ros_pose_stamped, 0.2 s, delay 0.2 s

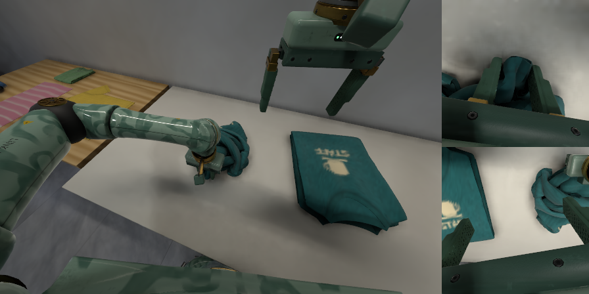R 396 -112 329, 0 0 -100, 0 100 0, 110. L 413 77 13, 1 2 -100, 22 97 2, 34. Base. Camera 165 6 488, 62 5 -78, 8 -100 0
right_pose: {position: {x: 0.3957, y: -0.1124, z: 0.3293}, orientation: {x: 0.000, y: -1.000, z: 0.000, w: 0.001}}
right_gripper: {position: 0.1100}
left_pose: {position: {x: 0.4127, y: 0.0771, z: 0.0127}, orientation: {x: 0.113, y: 0.994, z: 0.010, w: 0.004}}
left_gripper: {position: 0.0337}
base: {forward: 0.0000, left: 0.0000, turn_left: 0.000}

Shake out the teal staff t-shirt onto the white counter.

right_pose: {position: {x: 0.3961, y: -0.1122, z: 0.3292}, orientation: {x: 0.000, y: -1.000, z: 0.000, w: 0.000}}
left_pose: {position: {x: 0.4121, y: 0.0772, z: 0.0104}, orientation: {x: 0.112, y: 0.994, z: 0.007, w: -0.002}}
left_gripper: {position: 0.0208}
